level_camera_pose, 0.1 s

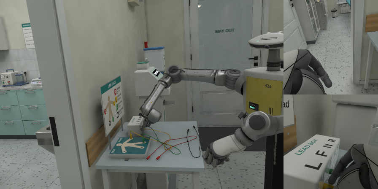R -45 609 1508, -48 85 24, 19 -17 97, 1, tips 18 39 122, 19 64 124, 7 49 68, -11 47 60. L 245 467 767, -7 90 42, 99 0 15, 10, tips 17 -32 123, 18 -70 124, 7 -47 80, -11 -43 71. Base. Camera 652, -2 23 97, 100 8 0
R489652627452585524519483597001t500500500i500500500m500500500r500500500 L561617442493590542599500515010t500500500i500500500m500500500r500500500 B500500500

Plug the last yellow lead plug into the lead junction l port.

R492647626453585526522483596009t499493500i499506500m500499506r500498505 Li500501500r500499499
